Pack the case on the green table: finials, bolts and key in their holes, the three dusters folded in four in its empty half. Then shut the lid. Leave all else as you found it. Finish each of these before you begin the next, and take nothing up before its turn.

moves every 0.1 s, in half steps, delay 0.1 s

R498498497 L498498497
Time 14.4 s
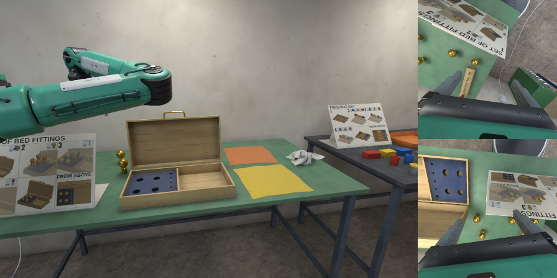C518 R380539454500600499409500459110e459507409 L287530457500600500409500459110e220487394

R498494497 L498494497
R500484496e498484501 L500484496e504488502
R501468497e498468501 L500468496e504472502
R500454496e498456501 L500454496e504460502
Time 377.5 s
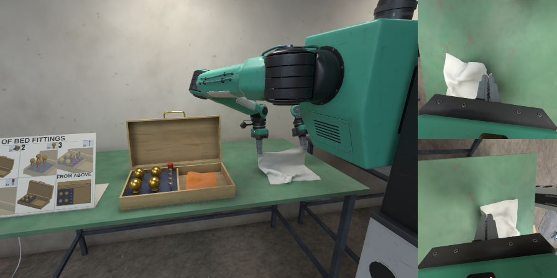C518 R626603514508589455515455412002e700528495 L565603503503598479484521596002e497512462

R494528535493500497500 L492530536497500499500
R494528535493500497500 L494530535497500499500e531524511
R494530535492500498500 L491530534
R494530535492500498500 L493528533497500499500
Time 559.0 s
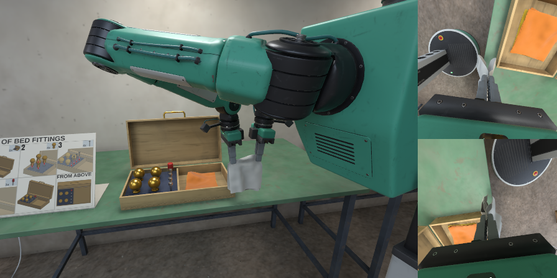C518 R542580429490600498518500402004e619499484 L519580424511599502483500599003e442485379

R460510482 L459512481e473536446
R459510483 L459512481e480532449
R460512485 L459510483
R461510487 L460510485
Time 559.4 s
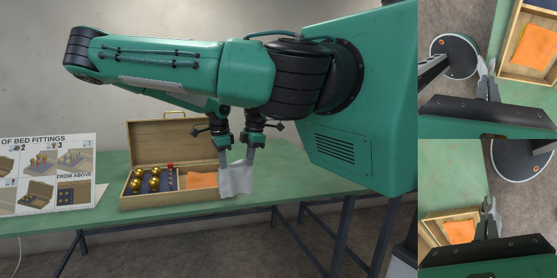C518 R533583426490599499517500401004e610501481 L510583421511599502483500599003e438490368

R459508488 L458508486e484520449
R458510486 L458510486e486532447
R458510489 L456510487
R458510489 L455510488
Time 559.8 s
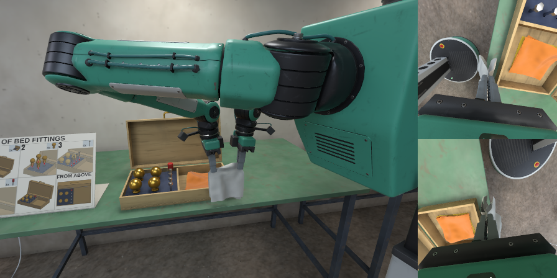C518 R524585423490599498517500401004e602503477 L501585418511599502483500599003e435495356

R457508492 L456506490
R458510493 L457508492499500503500
R458508498 L457508496
R460508504 L457510503
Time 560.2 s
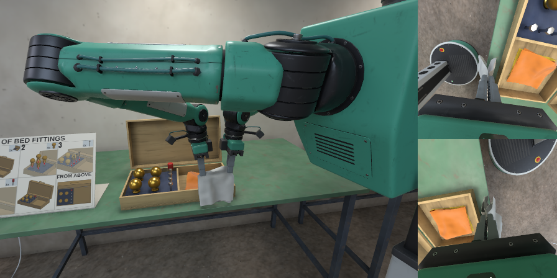C518 R514587422490599498517500401004e595506473 L491587417510599502483500599003e434497348

R461510513e475510483 L460508511
R473508524e487506491 L471508525
R486506537e500506500 L486506537500500500500
R494506546500500500500e511508507 L494504544
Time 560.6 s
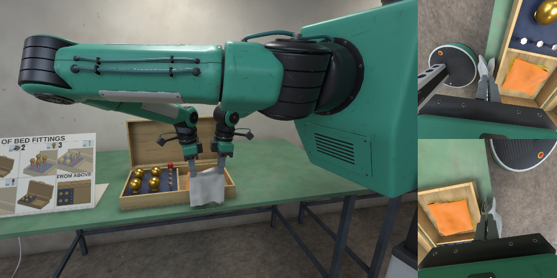C518 R508589427490599498517500401004e593508472 L484590422510599502483500599003e434497349

R497504547497500499500e511508507 L496502545497500499500
R496504545497500499500 L496504545
R494506544497500499500 L494504544497500499500
R496506543497498499500 L494506544497500499500
